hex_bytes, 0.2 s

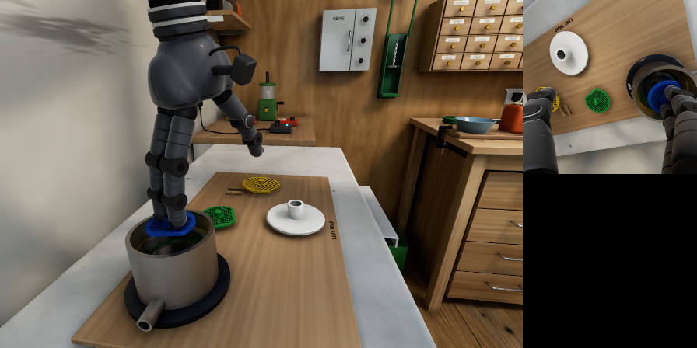R -64 138 352, 11 98 17, -58 21 -79, 152, tips 0 -92 177, 15 91 178, -15 91 178. Camera 287, -1 37 93, 100 1 0

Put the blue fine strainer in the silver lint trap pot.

7DA8178858187C47B0000800800800800800800800800800
